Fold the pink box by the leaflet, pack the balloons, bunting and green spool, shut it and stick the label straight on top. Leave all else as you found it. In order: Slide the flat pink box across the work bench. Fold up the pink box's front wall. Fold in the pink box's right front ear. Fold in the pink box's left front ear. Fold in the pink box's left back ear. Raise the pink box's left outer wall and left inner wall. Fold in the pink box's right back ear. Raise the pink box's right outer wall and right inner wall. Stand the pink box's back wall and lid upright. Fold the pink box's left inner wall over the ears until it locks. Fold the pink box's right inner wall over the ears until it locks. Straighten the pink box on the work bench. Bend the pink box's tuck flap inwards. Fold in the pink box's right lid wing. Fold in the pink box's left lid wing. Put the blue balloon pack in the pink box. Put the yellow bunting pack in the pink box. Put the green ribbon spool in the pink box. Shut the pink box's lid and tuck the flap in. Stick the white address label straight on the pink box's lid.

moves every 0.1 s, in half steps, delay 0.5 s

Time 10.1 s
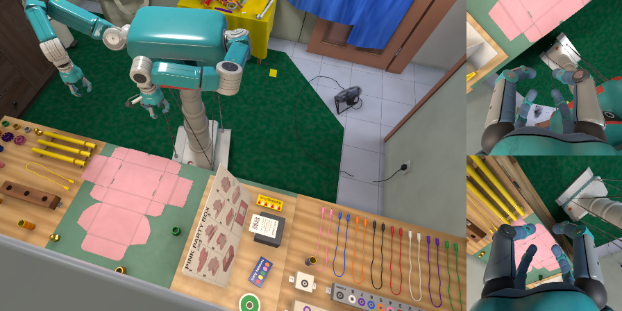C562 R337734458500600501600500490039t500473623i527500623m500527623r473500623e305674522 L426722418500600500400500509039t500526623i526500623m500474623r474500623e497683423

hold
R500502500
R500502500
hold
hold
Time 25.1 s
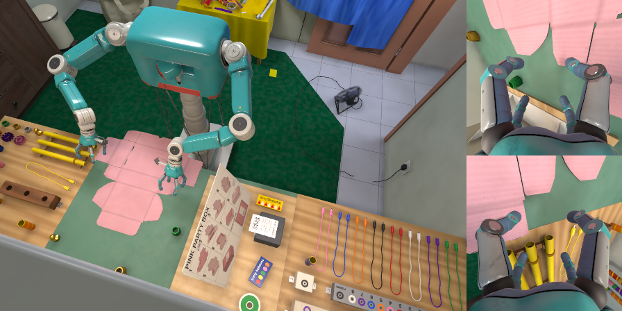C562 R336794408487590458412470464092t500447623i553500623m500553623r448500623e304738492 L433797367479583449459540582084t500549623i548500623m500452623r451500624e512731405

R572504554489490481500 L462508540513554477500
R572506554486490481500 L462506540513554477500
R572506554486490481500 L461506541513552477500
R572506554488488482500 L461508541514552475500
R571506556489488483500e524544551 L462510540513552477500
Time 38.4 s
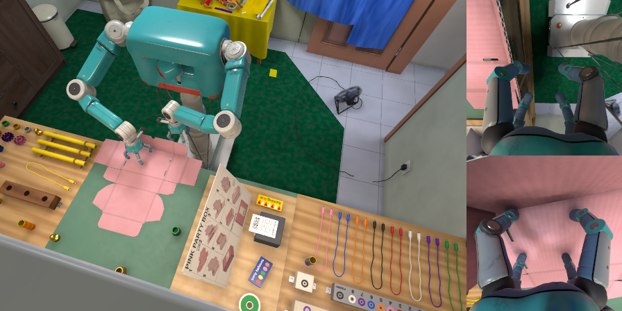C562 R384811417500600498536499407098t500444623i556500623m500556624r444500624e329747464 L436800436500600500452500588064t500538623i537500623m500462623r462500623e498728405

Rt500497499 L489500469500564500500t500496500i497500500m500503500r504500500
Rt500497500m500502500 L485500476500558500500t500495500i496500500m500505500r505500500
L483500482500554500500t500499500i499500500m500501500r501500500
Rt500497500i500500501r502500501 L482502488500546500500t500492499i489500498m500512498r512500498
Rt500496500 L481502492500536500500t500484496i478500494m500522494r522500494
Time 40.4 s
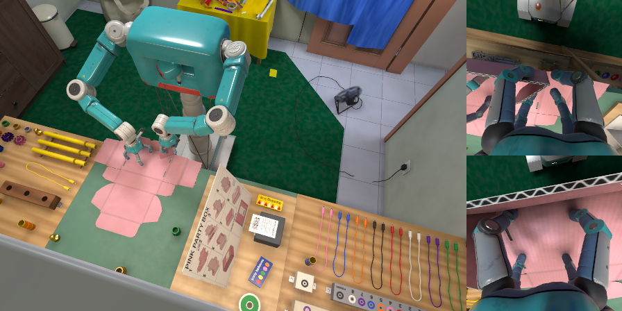C562 R384811416500600499536499407101t500442623i556500623m500557623r443500623e329747463 L426801419500600500577500564034t500522623i529500625m500475624r478500623e491720404

Rt500500499 L496496502t500496499i487500494m500507497r510500496
L494474498t500499500i496500498m500502499r503500499
Ri501500501r505500502 L494446494t500501500i501500500m500499500r499500500
Rt500501500 L497426491t500503499i502500499m500498499r498500499
L502428487500498500500t500499499i498500499m500501499r501500499
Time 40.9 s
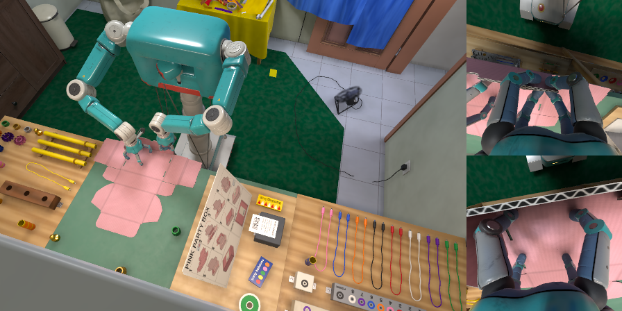C562 R384811416500600499536499407100t500443623i556500623m500557623r443500623e329747463 L423801421500600500574500567007t500511618i515500620m500491617r489500618e488720405

L514448471502494501500t500509502i508500501m500490503r490500502
Rr505500501 L524466456503488502500t500519504i518500502m500479505r480500504
L519488464511474505500t500529505i527500503m500469506r471500505
Rr505500501 L504504479516460508500t500532503i531500502m500466504r467500503
L498512484517454511500t500524502m500473502r474500502
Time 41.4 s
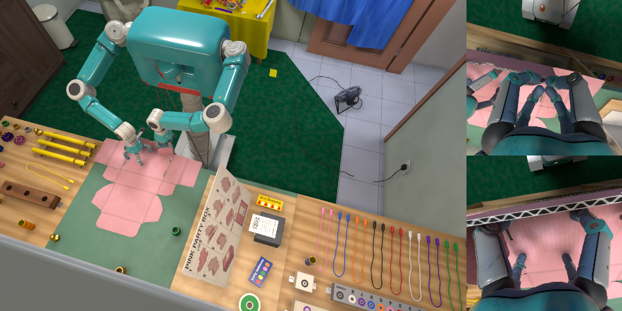C562 R384811416500600499536499407099t500443623i557500623m500556623r443500623e329747463 L422791420500600500573500568008t500512618i516500620m500491617r489500618e489714404

L497514483518452512500t500514500m500483500r484500500
Ri500500501 L497512483518452512500
Rr506500501 L495510482518452512500r497500499
L494510480517452511500
L495510478517452511500i501500500r499500500
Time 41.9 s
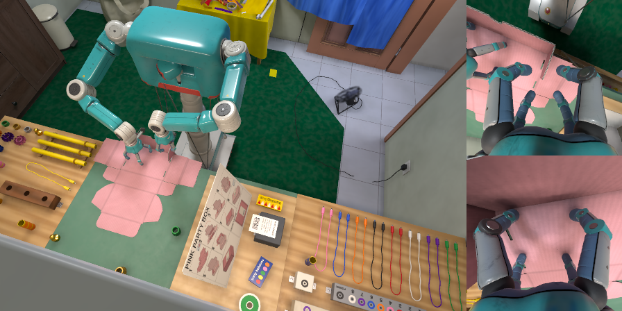C562 R384811416500600499536499407099t500444623i557500623m500556623r443500623e329747463 L426783412495600506559498581061t500539623i539500623m500464623r464500623e498711402

L496508476518452512500
L496508473518452512500
L494508472518452512500
Ri499500500 L495508471518452512500
L498508470518452512500e522512503
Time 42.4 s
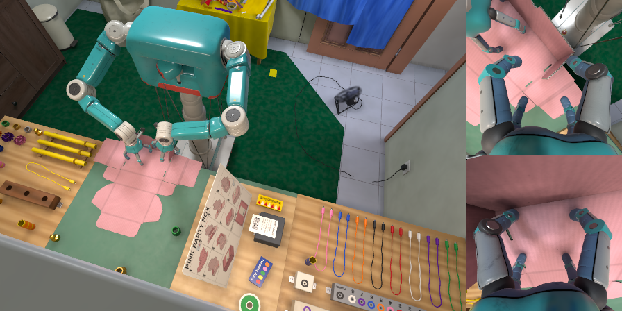C562 R384811416500600499536499407099t500444623i557500623m500556623r443500623e329747463 L424786408479596517519487597091t500552623i552500623m500448623r448500623e506718402

Rr506500501 L498508467517452511500
L499508466517454511500
L500508464518452512500
Ri499500501 L504508462518452512500
Rr507500501 L504508462517452511500
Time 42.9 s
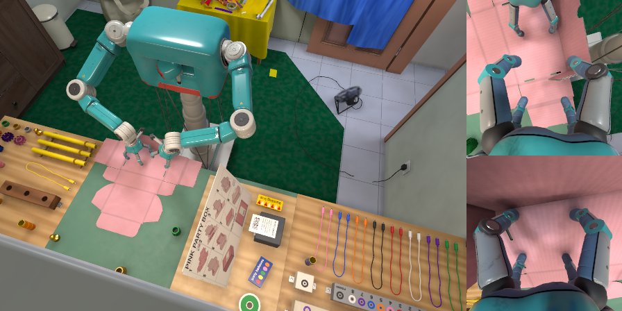C562 R384811416500600499536499407099t500444623i557500623m500556623r443500623e329747463 L423787401459589519477470593092t500552623i552500623m500448623r447500623e514724403

L505508460517452511500
Rr507500502 L505508460518452512500
L506510458518452512500
Rt500500501i499500502r508500502 L509510458518452512500
L511510457519452510500
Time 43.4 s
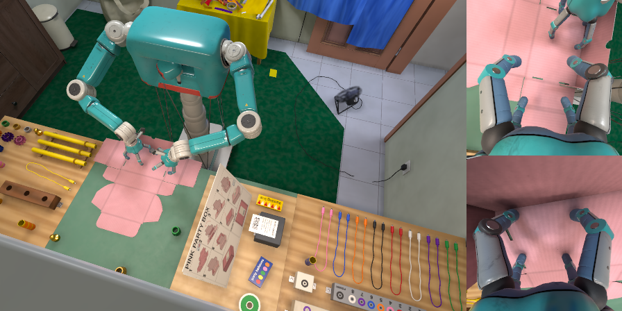C562 R384811416500600499536499407099t500444623i557500623m500556623r443500623e329747463 L423789391443581511444452568092t500552623i552500623m500448623r447500623e520727405

L514510457518452509500
L516512458517452511500
Rt500500499i499500501 L516514458518452512500
L519512457518452512500
Rr508500501 L519514460517454511500
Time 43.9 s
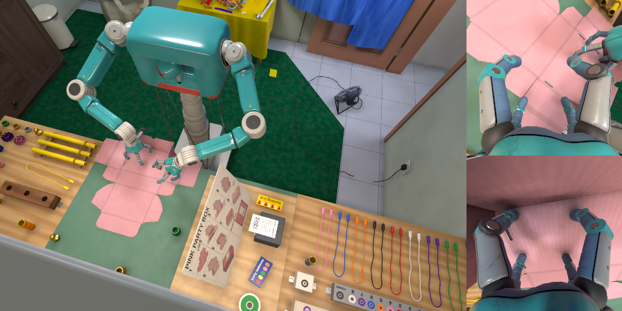C562 R384811416500600498536499407099t500444623i557500623m500556623r443500623e329747463 L424791379433574495428436528092t500552623i552500623m500448623r447500623e525731406

L512510474510472507500
L503506492503490502500
hold
Ri498500500r508500501
L500502500
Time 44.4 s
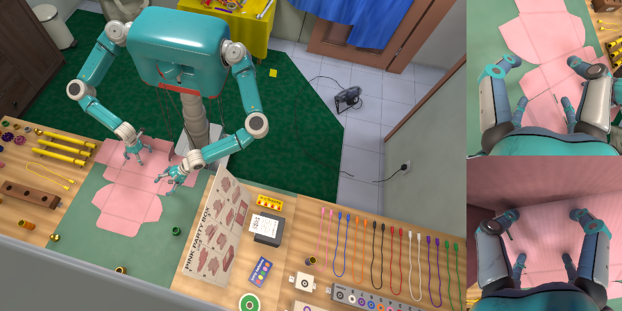C562 R384811416500600499536499407098t500444623i556500624m500556623r443500623e329747463 L429793367431569477433428485092t500552623i552500623m500448623r447500623e528734408

hold
R500520507499500502500 L500512500
R499520509493500503500r509500501 L498528499500502500500
R499518509489500505500 L496540499
R499518509486500507500 L497544498500502500500
R499518509484500506500t500500501i497500502r506500501 L497536498500502500500
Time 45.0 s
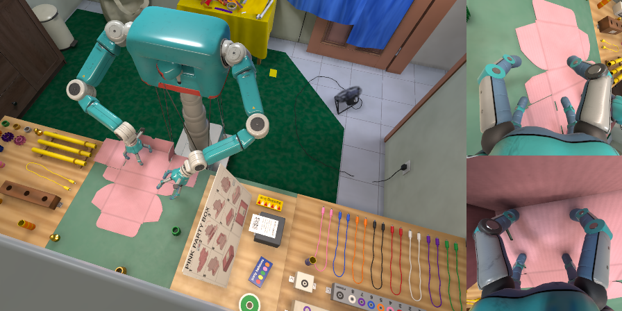C562 R384811416500600499536499407098t500444623i557500623m500556623r443500623e329747463 L431794364433568471438427473092t500552623i552500623m500448623r447500623e529737409

R498518506484500506500r505500501
R498518506483502508500r504500501 L500506500
R498520506483502508500r503500501
R498520503487500506500e498518513 L492502502
Rr502500501 L475502505e480496494
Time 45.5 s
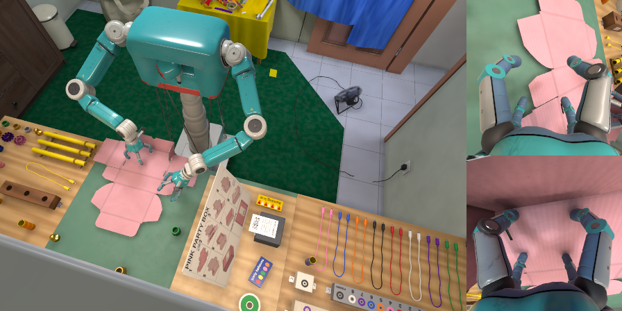C562 R384811417498600491537493407099t500444622i557500622m500556623r447500623e328747465 L430801364432568472437427474092t500552623i552500623m500448623r447500623e526740410

L463502509e470500495
Rr501500500 L460502510
R494522501501502503500r500500499 L470502509
R496524499507502500500r499500500 L484496502
R496524499513502499500 L494494498
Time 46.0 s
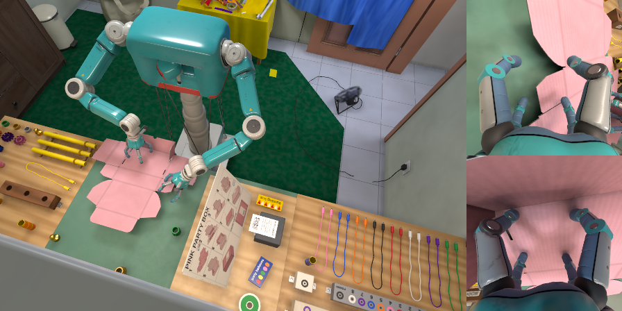C562 R384810417494597478537482409099t500444623i556500623m500556623r447500624e326748467 L429803364432568472437426474092t500552623i552500623m500448623r447500623e525741410

R496524499514502497500t500499500r498500500 L496492499
R496524502514502497500 L496492499
R496524502514502497500r497500500 L494490501
R496524502516502498500r497500500 L488480504
R497524505516500498500r497500500 L476466508
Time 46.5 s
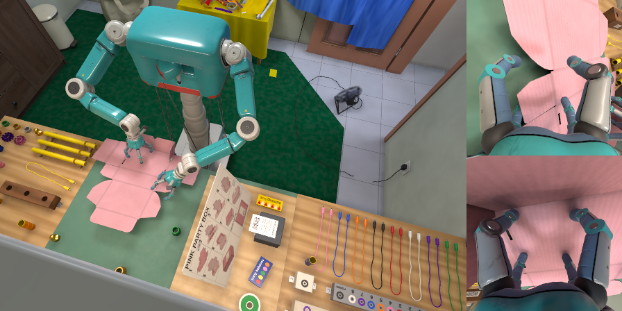C562 R384810417495598481537484409099t500444623i556500623m500556623r447500623e326748467 L422802366432568472437427474093t500552623i552500623m500447623r447500623e519742409

R497524505511500498500r496500500 L461462512m500502500
L450466515
L441480517m500503500
Rt500501500i500500501r497500501 L436496518m500503500
L436512518
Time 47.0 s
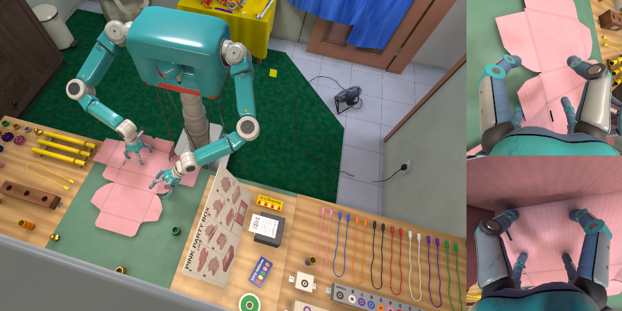C562 R384811417499600495537495407099t500444623i556500623m500556623r446500623e328747464 L420799366432568472437426474093t500552623i552500623m500446623r447500623e519740409

Ri501500501r496500501 L442528515m500503500
L452544511m500503500
Rr496500501 L463558509m500503500
Ri502500501 L477550506
L491528503
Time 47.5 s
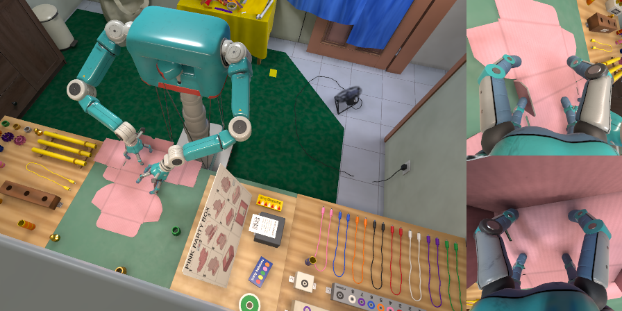C562 R384811416501600499537499407099t500443623i555500623m500556623r445500622e329747463 L406791370432568472437426475093t500552623i552500623m500446623r447500623e509740408

Rr495500501 Lm500499500
Ri503500500
Lm500496501
Ri504500500
Rr494500500 Lm500495501
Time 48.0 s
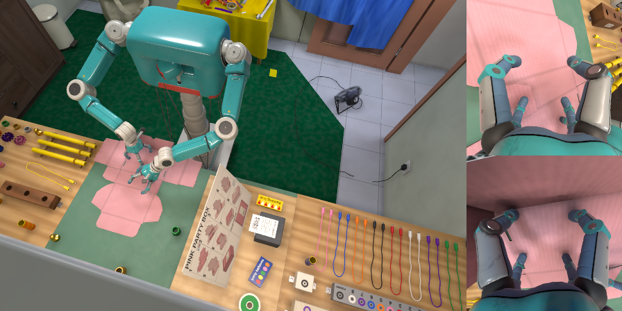C562 R384811416501600499537499407099t500444623i554500624m500556623r445500623e329747463 L395802373432568472437427474090t500552623i552500623m500449623r447500623e496746412

Ri504500500 L504486498m500494500e509484489
Ri505500500 L516454494m500493500
L534430489500500500500
L550430485
Ri506500500r493500500 L563446491500504500500t500491500i492500500m500508500r508500500
Ri506500499r493500499 L570466503502506501500t500488500i488500500m500511500r512500500
L574490518501510503500t500489500i488500500m500511500r512500500
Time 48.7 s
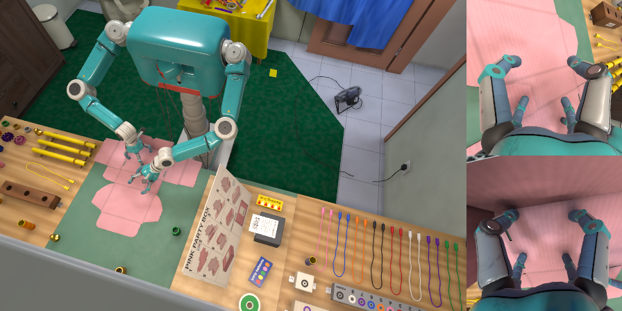C562 R384811416500600498537498407099t500444623i554500624m500556623r445500624e329747463 L395801373432568472437427474090t500553623i552500623m500449624r447500623e497745411

Ri507500499 L578512534501514503500t500494500i489500500m500511500r511500500
Rr492500500 L580524543501516503500t500497500i495500500m500510500r505500500
Rr492500500 L580526545501518503500t500496500i496500500m500505500r505500500e584488517
Ri507500500 L580526545498518503500t500499500r502500500e579480518
Rr492500500 L580526545499516504500t500493499i489500498m500509498r511500498e576480523
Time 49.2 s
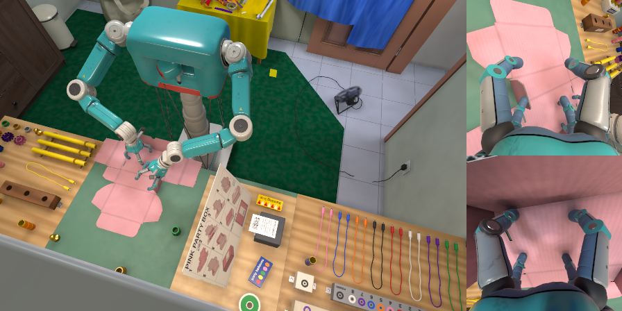C562 R384811416500600498537499407099t500444623i555500623m500556623r445500624e329747463 L409785371431568473437426476082t500546623i547500623m500450624r452500623e514736406

L580526545501516503500t500498500i499500500m500502500r501500500
Rr491500500 L581526544501518503500t500494499i492500498m500509498r508500498
L581528544501518503500t500501500i504500500m500498500r496500500
L581526544499516502500m500498500
L580526545498518503500i505500501r495500501
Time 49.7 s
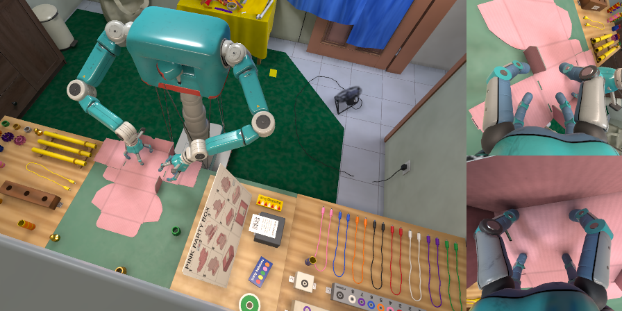C562 R384811416500600499537499407099t500444623i556500623m500556623r445500623e329747463 L431789383426565483436424486064t500538623i538500623m500461624r462500623e537734411

Rr490500499 L577526543499518504500
L566534538501516503500
L546546528499512502500
L521556516499506502500
Ri505500500 L497558508
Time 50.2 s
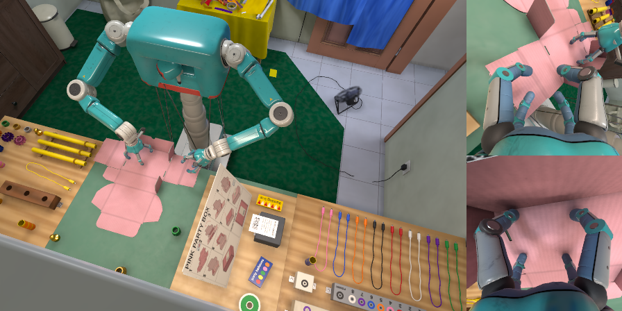C562 R384811417500600498537499407099t500444623i557500623m500556623r445500623e329747463 L453796396423563495437423495056t500535623i534500622m500466623r466500622e555729419

Rr495500500 L478546500
Ri504500500r497500500 L464526496
Rr498500500 L457510496
Ri503500500r499500500 L456504498
Rm500500501 L463486497501502498500
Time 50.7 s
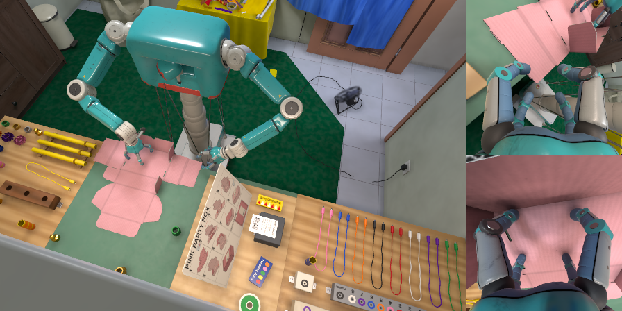C562 R384811417500600499537499407099t500444623i557500623m500556623r440500623e329747463 L468806405421561504439421503059t500536623i536500623m500464623r464500623e566738433

Rr500500501 L476458501501508496500
Ri502500501r501500501 L486438503499510494500
Ri500500501m500498501r502500501 L488432504499510494500
Rt500504501i492500501m500492501r509500502 L481434507499510494500
Rt500509500i485500500m500486500r516500501 L472438510499512494500m500501500
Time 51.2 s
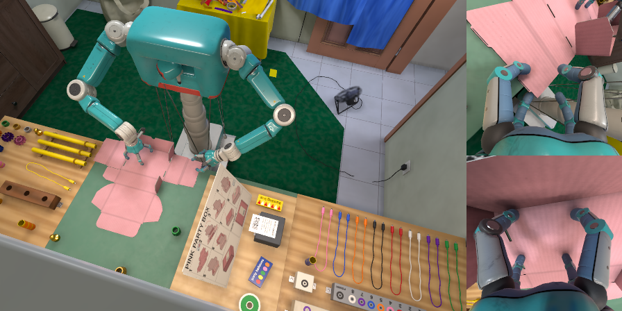C562 R384811417500600499537499407099t500444623i558500623m500556623r439500623e329747463 L460812405421561504439421503059t500536623i536500623m500464623r463500623e558744429

Rt500514500i478500499m500479499r523500500 L465442510499512494500
Ri479500500 L458446513500512493500m500502500
Rt500508500i487500500m500489500r517500500 L451452513500512493500m500503500e458466465
Rt500501501i497500501m500501501r508500501 L444458513499510494500e449470464
Rt500497500i500500501m500508501r503500501 L439466513499508494500
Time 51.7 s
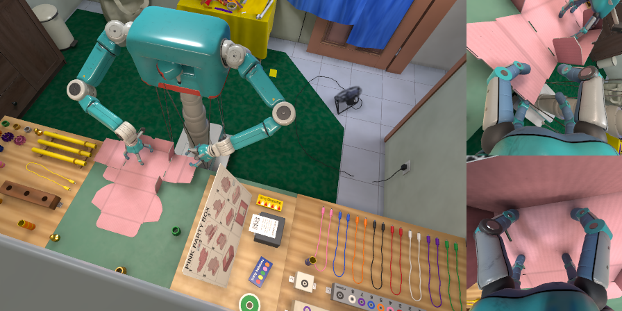C562 R384811417501600499537499407099t500444623i558500623m500556623r440500623e329747463 L454797406424565509436424509061t500536623i536500623m500462623r463500623e556731421

Rt500495500i503500501m500510501r500500501 L436474513499506494500m500503500
Rt500494500i504500501m500511501r499500501 L431482510499502494500
Rt500498500i504500500m500511500r499500500 L430490509499500494500
R497522505t500494500i512500500m500517500r492500500 L428500508499500494500
Ri513500500m500518499r491500500 L428508508497500493500
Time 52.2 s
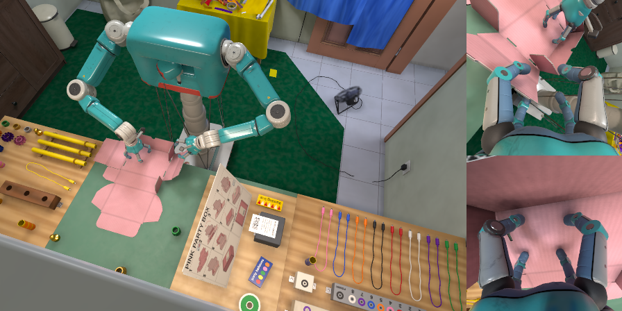C562 R384811417500600499537499407072t500453623i546500623m500539623r451500623e329747463 L443782409430569516433428516060t500536623i536500623m500462623r463500623e547722413

Rt500494500i515500500m500517499r489500501 L431516507497500493500
Ri515500499m500513498r488500500 L432522506499500494500
Ri516500499m500501500r487500500 L462510496499500494500
Ri512500499m500495501r486500500 L511478483
Ri506500499m500493501r485500500 L544448474i503500500m500505499e549460501
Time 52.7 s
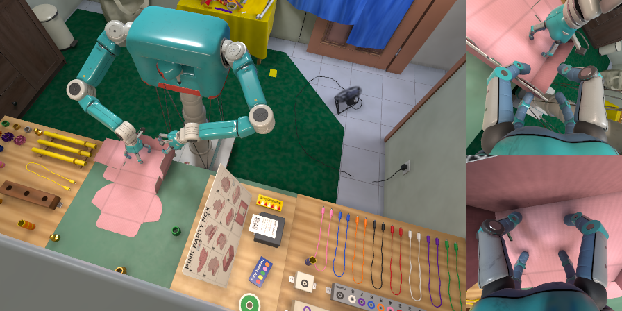C562 R384811417500600498537498407085t500449623i547500623m500547623r451500623e329747464 L424778412434573518429432519059t500536623i536500623m500464623r463500623e529720405

Ri495500501r485500500 L547432476e553452503
R494504506t500499499i492500501r485500499 L531444482496512499500t500509500i509500500m500493499r492500500
R494472506i490500501m500496500 L510472488489530498500t500517500i517500500m500481500r483500500
R496434499i492500501m500496501r499500500 L497500493483544496500t500519500i518500500m500479500r481500500
R501408496t500501500i497500500m500499500r507500500 L491516499479554496500t500513500
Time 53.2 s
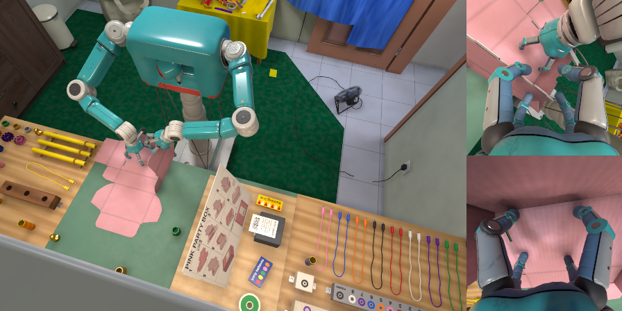C562 R384811417499600499537499407103t500444623i563500622m500561623r449500623e329747463 L414777412438577517426436520060t500536623i535500623m500463623r463500623e517719403

R499410497501504498500t500504501i496500500m500497500r510500501 L487524501476558496500m500493500
R494424498505512496500r506500500e489470495 L484528499476560496500i503500500
R487448498510524492500i498500500r506500500 L484528499474560495500
R481474500516536487500r505500500 L484526502474560495500
R477492499518544483500i494500500m500494500r506500500 L484526502474560495500
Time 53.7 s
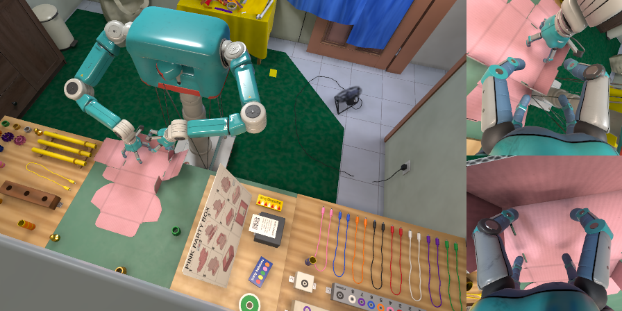C562 R383805417500600500537500407099t500443622i556500623m500556623r434500623e327744463 L420766407443579522431439538086t500550623i549500623m500451623r451500624e522713403

R473500497518546483500t500508500i484500500m500483500r515500501 L484526502474560495500
R473500494518546483500t500501500i497500500m500496500r504500500 L484526502474560495500
R474498492519548482500t500499500i505500500m500505500r498500500 L486528503474560495500
R473498490519548482500i509500500 L486528503476560496500
R472498489518548483500 L484526502476558496500
